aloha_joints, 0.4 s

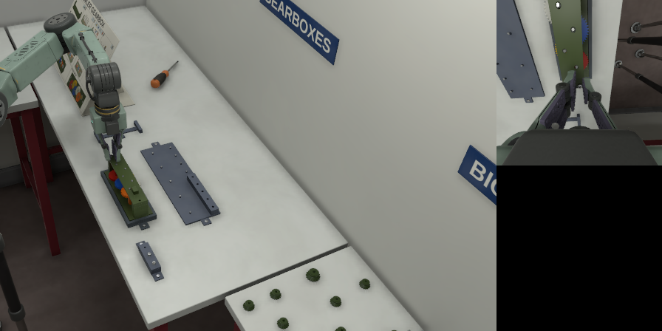R joints -19 95 73 135 -106 -98 0, 439 -244 892, 0 0 -100, -89 46 0, 11. Torso joints 614. Base. Camera -322 -1193 1921, 63 41 -66, 61 -79 9
[-0.339, 1.665, 1.271, 2.356, -1.853, -1.711, -0.004, 0.09, 0.614, 0.000, 0.000, 0.000]

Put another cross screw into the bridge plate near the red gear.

[-0.339, 1.679, 1.255, 2.351, -1.874, -1.713, 0.007, 0.13, 0.614, 0.000, 0.000, 0.000]
